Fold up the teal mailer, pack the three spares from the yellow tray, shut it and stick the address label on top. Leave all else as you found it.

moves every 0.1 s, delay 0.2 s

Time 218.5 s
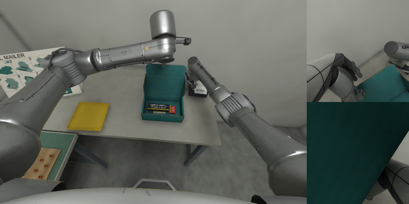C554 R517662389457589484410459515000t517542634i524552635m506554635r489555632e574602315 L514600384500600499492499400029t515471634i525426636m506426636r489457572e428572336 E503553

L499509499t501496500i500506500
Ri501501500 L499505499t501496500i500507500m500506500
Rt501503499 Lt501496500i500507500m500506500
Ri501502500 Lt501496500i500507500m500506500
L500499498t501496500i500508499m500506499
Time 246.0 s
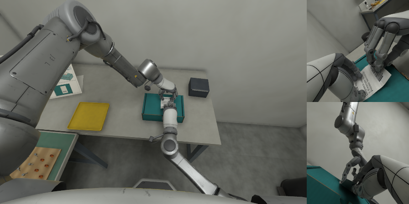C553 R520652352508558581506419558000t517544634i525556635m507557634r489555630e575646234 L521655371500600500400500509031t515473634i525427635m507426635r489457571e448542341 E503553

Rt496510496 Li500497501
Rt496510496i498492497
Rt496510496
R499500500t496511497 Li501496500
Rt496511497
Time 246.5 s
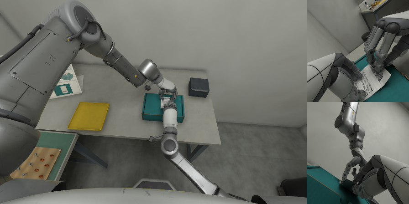C553 R520652353508558581506419558000t517544634i525555635m507557633r489555630e575646234 L521655371500600500400500509030t515473634i525427635m507426635r489457571e448542341 E503553

Rt496511496 Lt500501500
Rt496511496 Li500498501
R499499500t496511496 Lm501498501
Rt497506498i499495498m500499500
Rt500501500i500499500m500499500
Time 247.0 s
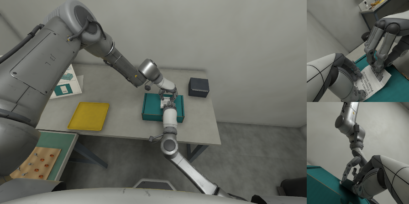C553 R520652353508558581506419558000t517544634i525556635m507557633r489555630e575646235 L521655371500600500400500509032t515473634i526425635m507426635r489457571e448541341 E503553

Rt500499500i500501500m500501500r500501500 Li500499500
Lm500498501
Rt500499500i500501500m500502500r500502500
Rt500499500i500502500m500502500r500502500 Lm500497501
Rt499496500i500504500m500504500r500505500 Lt500501500
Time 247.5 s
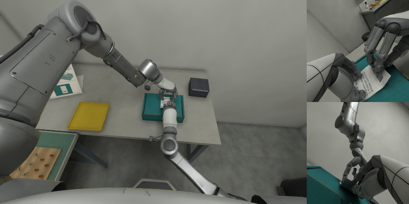C553 R520652353508558581506419558000t517542634i525557635m507558634r489555630e575646235 L521655371500600500400500509032t515473634i526424635m507426635r489457571e448542341 E503553

Rt499491500i500510500m500509501r500510501 Lm499497501
Rt498490499r500510501 Li500500501
Rt499491499m500505501 Li500501500
Rt499494500r500503500
hold
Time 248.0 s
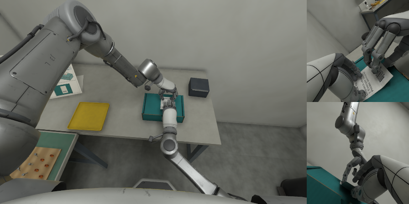C553 R520652353508558581506419558017t516533634i525566635m507567635r489566631e575646235 L522655371500600500400500509032t515473634i526424636m506425635r489457571e448542341 E503553

Rr500501500
Li500501500
Rt500501500i499500500
Lm501498501
Rt500502501 Li500502500
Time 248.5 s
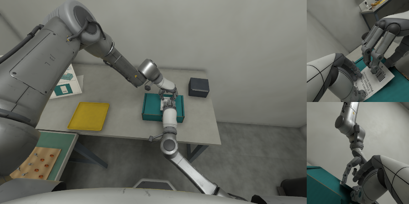C553 R520652353508558581506419558022t515529634i525567636m507568635r489568631e575646235 L522655371500600500400500509032t515473634i526424635m506425635r489457571e448542341 E503553

R500499499499500500500t500502501 Lm501498502
R500499498498500500500t500502501
R500498497497500501500t500502500
R500498496497500501500e501500499
R500498495496500500500t500501499e504500502
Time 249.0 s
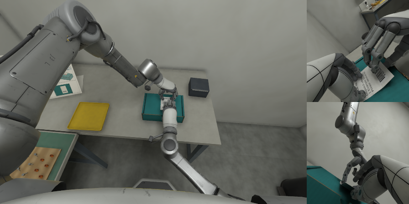C553 R519651352508560580506420560019t515532635i524567636m507568635r489568631e574646234 L522655371500600500400500509032t515474634i526426636m507426635r489457571e448542341 E503553

R499497494496500500500e503500502
R499497493495500500500e501500500
R499497493495500500500 Lt500500501i500499500m500496502
R498497491495500501500
R498497488495500501500e499500495
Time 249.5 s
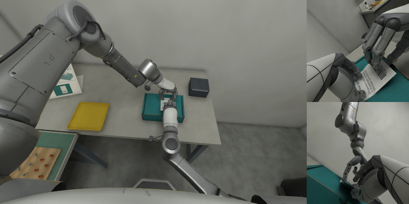C553 R520651350507566575506425566017t516534634i524567636m507568635r489568631e575646234 L521655370500600500400500509031t515474634i525426635m507426635r489457571e448542341 E503553

R498498485495500500500t500499500e503499495
R498499481 Lm500496501
R498500482499500500500 Lt500502500m499496501
R499500490
hold
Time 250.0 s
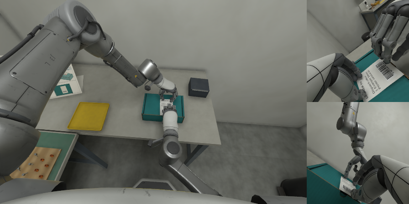C553 R519651342506572569507430571018t516533634i524567636m507568635r489568631e575646230 L521655371500600500400500509030t515472635i526425635m507425635r489457571e448542341 E503553

Lt500503500
hold
R498501500500499500500
R494506501501497500500
R491509502501496500500 Lm500497502
R491509502501496500500 Lt499503501
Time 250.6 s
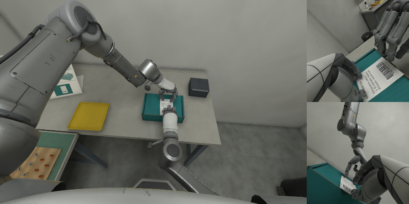C553 R518651341506572569507430571018t516533634i524567636m507568635r489568631e576646228 L521655371500600500400500509031t515473634i525426635m507425635r489457571e448542341 E503553

R493507503501496500500
R496505504
R498502505
R499500505 Lt499504500
R500500504
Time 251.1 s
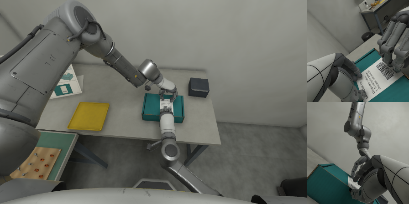C553 R514655343502570571502429570018t516533634i524567636m507568635r489568631e577646230 L521655371500600500400500509031t515473634i525426635m507425635r489457571e448542341 E503553

R500500503
R500499502 Lm501496502
R500499501
hold
hold
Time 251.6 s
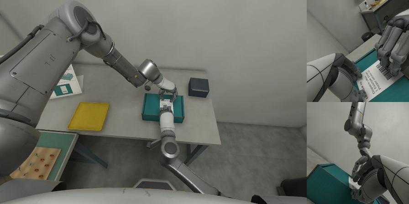C553 R514656345502571571502429570018t516533634i524567636m507568635r489568631e576646232 L522655371500600500400500509032t515474634i525426635m507426635r489457571e448542341 E503553

R500499500t500501500
R500498500
R500497500
R500496500 Lt500502501m500495502
R500496500
R500496501
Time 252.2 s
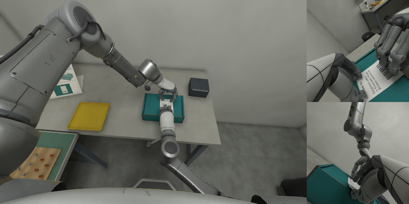C553 R514655345502570571502429570018t516533634i524567636m507568635r489568631e576646232 L522655371500600500400500509032t515474634i525426635m507426635r489457571e448542341 E503553

R500496501
R500495501
hold
hold
hold
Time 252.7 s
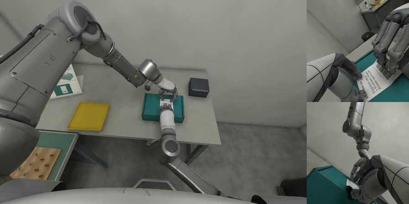C553 R514652346502571571502429570018t516534634i524567636m507568635r489568631e576646232 L521655371500600500400500509031t515473634i525426635m507425635r489457571e448542341 E503553

R500498501
R501496502
R502496503
R503497503
R505497503
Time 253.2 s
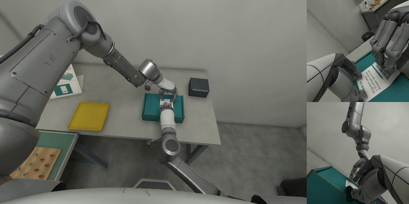C553 R514651347502570571502429570018t516534634i524567636m507568635r489568631e576646233 L521655371500600500400500509031t515473634i525426635m507425635r489457571e448542341 E503553

R506498503
R506499503e506499506 Lm499496502
R507500504
R507500504
R505500503
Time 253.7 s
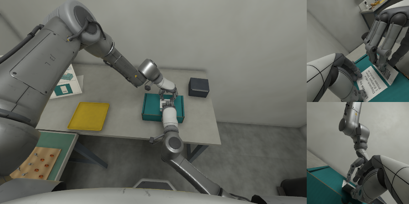C553 R517651349502571571502429570018t516534634i524567636m507568635r489568631e578645234 L521655371500600500400500509031t515473634i525426635m507425635r489457571e448542341 E503553

R503499501
Lm500496501
hold
R500500500 Lm501497501
hold
Lt499503500
Rt501503500i500496500m499498501r500497500
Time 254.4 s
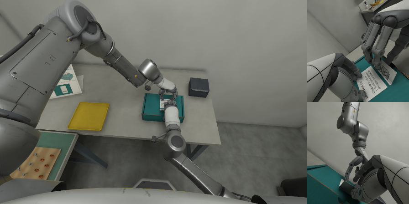C553 R519651350502570571502429570018t516534634i524567636m507568635r489568631e580645235 L521655371500600500400500509032t515473634i525426635m507425635r489457571e448541341 E503553

R500500499t501505500i500495500m499496501r500496500
R500502499i500494500m500496500r500496500
R500503498499500500500t501504500i500494500m500494500r500495500
R500503498t501504500i500494500m500495500r500496500 Lm501497502
R500502498t501504500i500494500m500495500r500495500
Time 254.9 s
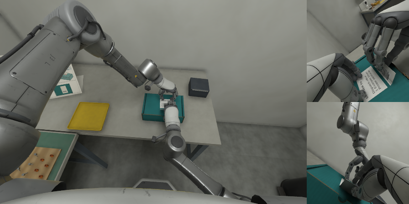C553 R520651350502571571502429571008t516538634i525562636m506564635r489564631e580645235 L521655371500600500400500509032t515473634i525426635m507425635r489457571e448542341 E503553

R500503498499500500500t501504500m500494499r500495500 Lm501498502
R500503498t501504500r500495500
R500503499t501504500m500499500
Rt500505498i499494498m500499499r500495500 Lm500497502
Rt501515494i498488495m500495497r500497499 Lt500502501
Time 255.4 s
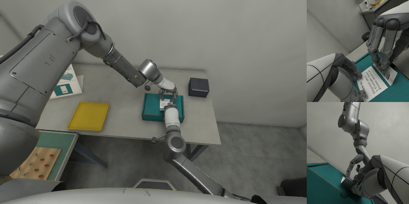C553 R520653349501572570502430572000t517542635i525557636m506557636r489557631e580645234 L522655371500600500400500509032t515474634i525426635m507425635r489457571e448542341 E503553

R500501501t503525489i496483493m499492496r500496498
Rt503528487i496483493r500495498
Rt503528487r500496498
Rt503527488
Rt503527488r500496498 Lt500502500
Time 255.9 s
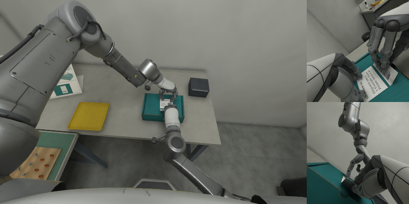C553 R520653349501572570502430572000t517544634i522555636m506555634r489555631e580645234 L522655371500600500400500509032t515474634i525426635m507425636r489457571e448542341 E503553

Rt502527488
Rt502527488 L498502498
Rt502526488 L496496499
Rt502526488 L491491499t500499500m500498501
Rt502526488 L483487499m500500499
Rt502526487 L474489498m500502499
Rt501526487 L469495499m500502499
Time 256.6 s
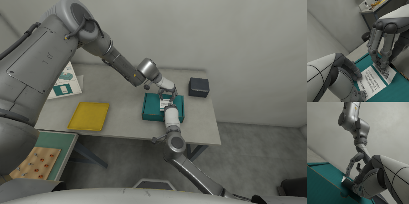C554 R520653349501572570502430572000t517544634i522555636m506555634r488555631e580645233 L520654370500600500400500509035t514475634i525426635m507423637r489457571e446540341 E503553

Rt501526488 L467499498
Rt501526488 L467500496
Rt501526488 L471501491
Rt501526488 L478503484
Rt501526488 L486505482
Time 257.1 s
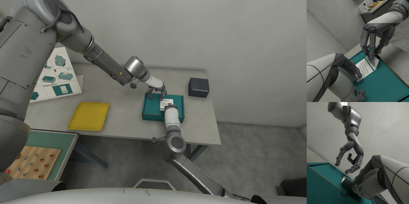C554 R520653349502572570502430572000t518544634i522555636m506555634r488555631e580645233 L504651370500600500400500509032t515474634i525426635m507425636r489457571e433536340 E503553

Rt500526488 L493508488
Rt500526488 L497509494
Rt500526488 L500509497
Rt500526488 L501506499
R500499499t500526488
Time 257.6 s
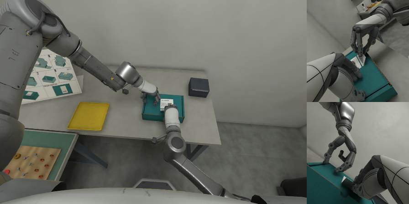C554 R520653349502572570502430572000t518544634i522555636m506555634r488555631e580645234 L496655364500600500400500509032t515474634i525426635m507425636r489457571e424538339 E503553

R500498499t499526488 Lt500499500
R500497499t499526488
R500496498t499526488
R500497498t499526488r500498499
Rt499526488
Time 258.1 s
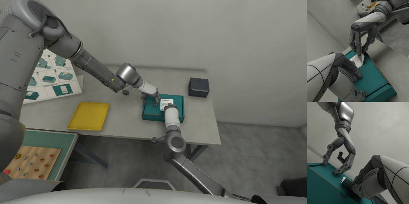C553 R520652349502572570502430572000t518544634i522555636m506555634r488553630e580645234 L497656364500600500400500509032t515474634i525426635m507426635r489457571e424539339 E503553

Rt499526489
Rt498526489
Rt498526488 Lt500498500
R500499499t498525488
R500498500t498525488
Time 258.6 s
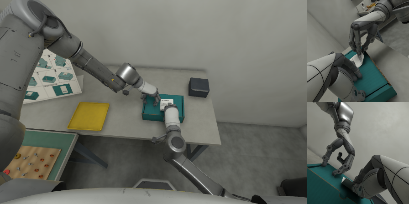C553 R520652348502572570502430572000t518544634i522555636m506556635r488552630e580645234 L497656364500600500400500509032t515474634i525426635m507426635r489457571e424539339 E503553

R500496500t498525488 Lt500498499
R500495501t497525488
R500495501t497525488 Lm500499501
R500495501t497525488
R500495502t497525489m500494498
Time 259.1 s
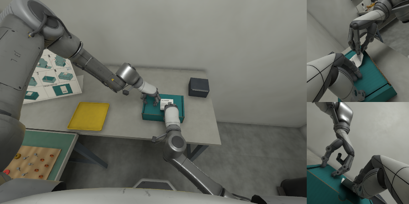C553 R520651349502572570502430572000t518544634i522555636m506556635r488552630e579645234 L497656364500600500400500509031t515473634i525426635m507426635r489457571e424539339 E503553

R500495502t497525489 Lt500501500
R500495502t496525488 Lm499498501
R500495502t496525488m500494497
R500495502t496525488 Li500499500
R500496501t496525489 Lt500501501
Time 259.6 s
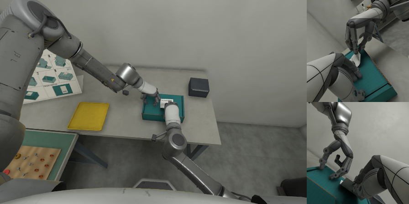C553 R520648350502572570502430572000t518544634i522555636m506555635r488552630e579645235 L497656364500600500400500509030t515472634i525426635m507426635r489457571e424539339 E503553

Rt496525489 Lm500497502
Rt495525489
Rt495525488
Rt495525488 Lt500502500
R500498500t495525488 Lm501497501
R500497500t495525489
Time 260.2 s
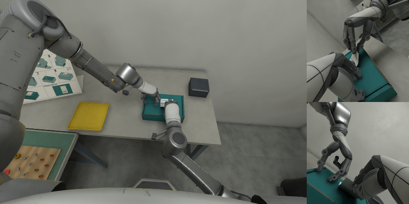C553 R520647351502572570502430572000t518544634i522555636m506555635r488552630e579645236 L497656364500600500400500509030t515472634i525425635m506426635r489457571e424539339 E503553

R500496500t494525489
R500495500t494525489 Lt500502501
R500495500t494525488 Lm500496502
R500495500t494525488
R501495501t494525488
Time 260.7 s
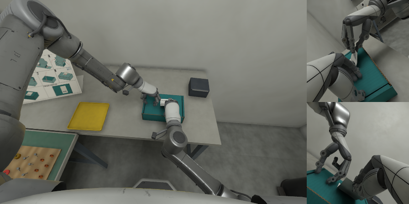C553 R520645351501572570502430572000t518544634i522555636m506555635r488552630e578645237 L497656364500600500400500509031t515473634i525425635m507426635r489457571e424539339 E503553

R501495501t494525489e503499506
R500496501t493525489
R500496501t493525489 Lt500503500
R500497500t493525489
Rt493525488
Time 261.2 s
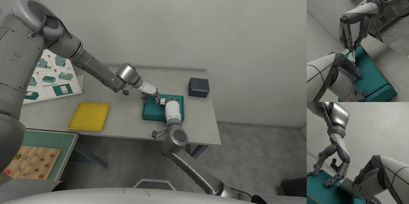C553 R520644352501572570502430572000t518544634i522555636m506555635r488552630e579645238 L497656364500600500400500509031t515473634i525425635m507426635r489457571e424539339 E503553

Rt493525488
Rt492525488
Rt492524489
R500497500501500500500t492524489 L499499499
R500493502503500500500t492524489 L498492500
R500490503504500500500t492524489 L498486505t500499500
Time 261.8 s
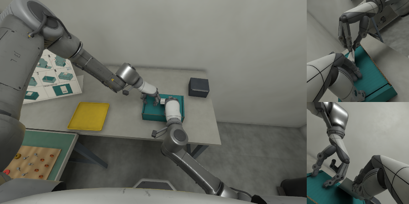C553 R520643352502572570502430572000t518544633i522555636m506555635r488552630e579645239 L497656364500600500400500509032t515474634i525425635m507426635r489457571e424539339 E503553

R500489503505500500500t491524489 L498483513500501500500m500501499
R500489503506501500500t491524489 L498484519m500503499
R501490504506503500500t491524489 L500486524500502500500t500499500m500503499
R500491505506503500500t491524489 L500489524e514499502
R500492505506503500500t491524489 L500490521e509504502
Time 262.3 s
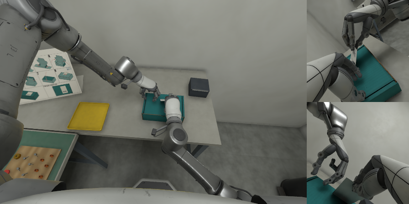C554 R520638354502566575502425566000t518544634i522555636m506555635r488552630e579645240 L496649369500600500400500510033t515474634i525425635m507423636r489457571e426533339 E503553

R500494506506502500500t491524489 L499493514e503505501
R500495508506501499500t491524489 Le502504501
R501497508506501499500t491524489 L500499499500501500500
R501498508505501500500t491524489
R501499506503500500500t491524489 L501499499
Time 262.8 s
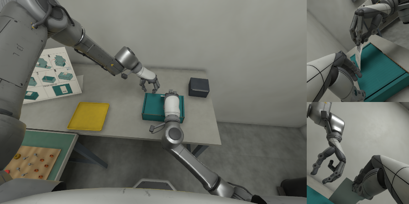C554 R520634358506557582504418557000t518544634i522555636m506555635r488552630e577645243 L495645379500600500401500511032t515473634i525425635m507425636r489457571e430533339 E503553

Rt491524488
Rt491524488m500493496 L500499499
Rt491524488
Rt491525489i499484493m500494497
Rt491525489
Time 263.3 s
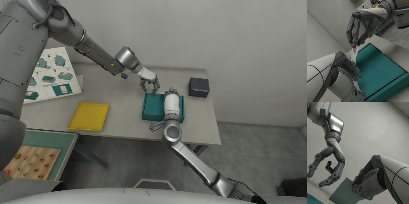C554 R520633361507553584505415553000t518544633i522555636m506555635r488552630e578644245 L496645378500600499401500512032t515473634i525425635m507425636r489457571e431533339 E503553

Rt492525489i498486494
R500504499t492525489i497492497m499492496
R500509499t492525489
R500511498t491524489i497488495
R500511496t491524489
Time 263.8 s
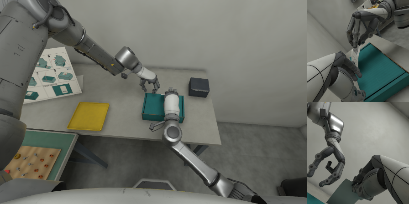C554 R520634361507553584505415553000t518544633i525554636m506556635r488552630e578644245 L495645379500600500401500512032t515473634i525425635m507425636r489457571e431533339 E503553

R499509494t491524489
R499506492t491524489i497486494
R499505491t491524489
R499505491t491524489
R500506491t491524489i498485494
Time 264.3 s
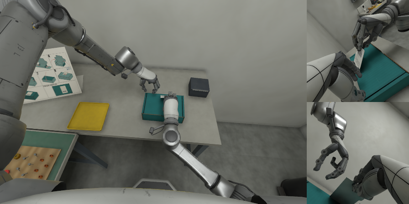C554 R520640359507553584505415553000t518544633i524555636m506556635r488552630e579645243 L495645378500600500401500512032t515473634i525425635m507425636r489457571e431533339 E503553

R500507492t491524489
R499507493t491524489i497486494
R499507493t491524489i497489495
R500507494499499500500t491524489m500492495
R500505495t491523489i497486494
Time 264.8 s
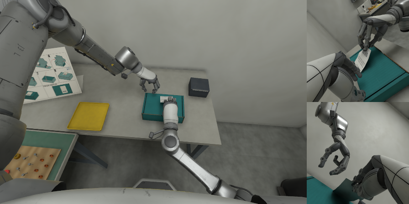C554 R519643355507553584505415553000t518544633i526554636m506556635r488552630e579645240 L495645379500600500401500512032t515473634i525425635m507425636r489457571e431533339 E503553

R500503497499500500500t491523489i496488495m500491495
Rt491523490
Rt491523490i497487495
Rt491523490
Rt491523490 L502499498
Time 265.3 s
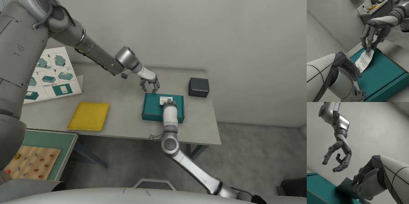C554 R519646353506554584504416554000t518545633i526555636m506556635r488552630e580645239 L495645379500600500401500512032t515473634i525425635m507425636r489457571e431533339 E503553

R500499499500502500500t491523489i496489495 L510500496e503506501
R501498499500503500500t491523489 L519501493501499500500e505509502
R501499499500504500500t491523489 L526502491e511507502
R500499498500504500500t491523490i496487495 L531502490e518508503
R500501497t491523490 L530503490
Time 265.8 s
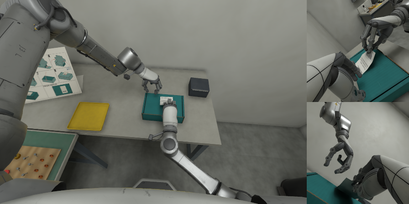C554 R520646353508555583505416554000t518545633i526555636m506556635r488552630e579645238 L500646377500600500401500512032t515473634i525425635m507425636r489457571e431534339 E503553

R500503497t491522490 L528505491
R500504497499500501500t491523490 L526505494
R500504498498500501500t491523490 L523505495
R500503498498500500500t491523490 L519505495
R500502497t491523490 L515504496
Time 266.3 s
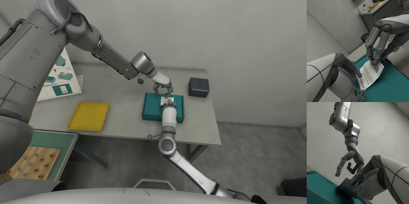C554 R520647352511555583508417555000t518545633i526555636m506556635r488552630e576646237 L515648373500600500401500511032t515473634i525425635m507425636r489457571e441538341 E503553

R499501498499500500500t491523490 L508502498
Rt491523489
Rt491523489
Rt492523489i496486494
Rt492523490
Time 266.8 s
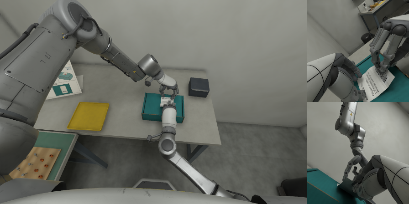C554 R519649352511557581508418557000t518545633i526555636m506556635r488552630e575646237 L522650372500600500401500511032t515473634i525425635m507425636r489457571e446540341 E503553

R500501498t492523490 L499504496
R500504497499500500500t492522490 L499508494
R500505497t492523490 L499509495
R500504498499500500500t492523490 L499508497
R500502499t492523490 L499508498
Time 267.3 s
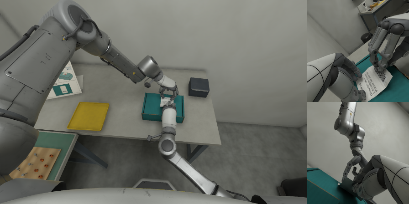C554 R519650352511558581508418557000t518545633i525555636m506556635r488552630e576646236 L522652371500600500401500511032t515473634i525425635m507425636r489457571e445542341 E503553

Rt492522490i497485494 L500506498
R500500499t492522490 L500505499
Rt492522490i496486494 L499505499
Rt492523490i496488495 Lm500499500
Rt492523490i496487495
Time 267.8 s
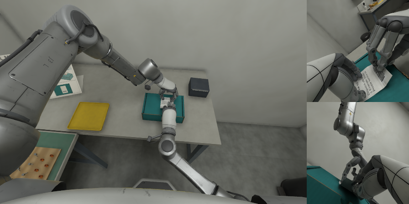C553 R520651352511559580508419558000t518544633i527555636m506556635r488552630e576646236 L522655371500600500401500511032t514474634i525425635m507426635r489457571e446545341 E503553

Rt495517494i498489496m500493497 Lt500499500
Rt497506498i498496499m500498499
Rt500500499i499500500m500501500 Lt500499500i500501500
Rt500500499i499501500r500501500
Rt500500499i500502501m500501500r500502500
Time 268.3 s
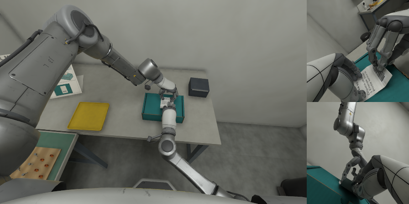C553 R520651352511559580508419558000t517544634i526555636m507556635r488552630e576646236 L522655371500600500401500511032t515474634i525425635m507425635r489457571e446544341 E503553

Rt500499500i500504501m500502500
Rt500498500i500508501m500503500r500504500 Lm500499501
Rt499492501i499509500m500507500r500510501
Rt498488501i500511499m500509500r500513501
Rt498487501i500506499
